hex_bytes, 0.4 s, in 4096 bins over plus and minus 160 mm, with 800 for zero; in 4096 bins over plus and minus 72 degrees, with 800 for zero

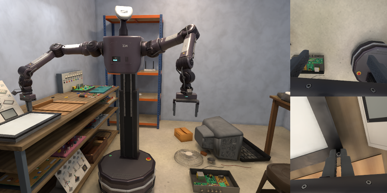R -855 409 1290, 0 100 1, -93 0 37, 7. L 230 326 977, 0 100 0, -99 0 15, 110. Base. Camera 1223, 0 23 97, 100 -1 0

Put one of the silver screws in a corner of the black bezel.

7FF80180080C802D3FFF8800800800800800800000800800800
